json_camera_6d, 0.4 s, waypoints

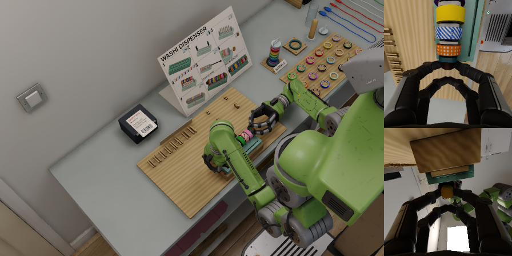R 240 -5 1585, -73 60 -34, 67 52 -53, 18, tips 18 -18 146, 18 16 146, -18 5 145, -18 -5 145. L 84 134 1520, -4 45 89, 68 66 -30, 19, tips 19 16 145, 18 -18 145, -18 -4 145, -18 5 145. Base. Camera 1462, -5 -53 -84
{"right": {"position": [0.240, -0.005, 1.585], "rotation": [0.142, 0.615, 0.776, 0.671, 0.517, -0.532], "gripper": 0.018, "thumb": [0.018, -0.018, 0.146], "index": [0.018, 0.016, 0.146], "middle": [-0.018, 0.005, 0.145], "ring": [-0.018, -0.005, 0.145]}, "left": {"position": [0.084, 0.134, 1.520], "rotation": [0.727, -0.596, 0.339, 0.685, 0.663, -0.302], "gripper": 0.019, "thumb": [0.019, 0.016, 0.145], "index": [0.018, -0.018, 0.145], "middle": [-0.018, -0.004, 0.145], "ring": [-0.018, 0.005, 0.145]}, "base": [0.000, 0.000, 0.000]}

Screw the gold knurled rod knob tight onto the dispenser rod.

{"right": {"position": [0.237, -0.007, 1.588], "rotation": [0.308, 0.725, 0.617, 0.618, 0.340, -0.708], "gripper": 0.004, "thumb": [0.019, 0.002, 0.137], "index": [0.018, -0.011, 0.132], "middle": [-0.018, -0.020, 0.130], "ring": [-0.018, 0.020, 0.130]}, "left": {"position": [0.084, 0.134, 1.520], "rotation": [0.726, -0.597, 0.341, 0.686, 0.664, -0.297], "gripper": 0.004, "thumb": [0.019, -0.013, 0.130], "index": [0.017, 0.027, 0.114], "middle": [-0.018, 0.038, 0.110], "ring": [-0.018, -0.037, 0.110]}, "base": [0.000, 0.000, 0.000]}
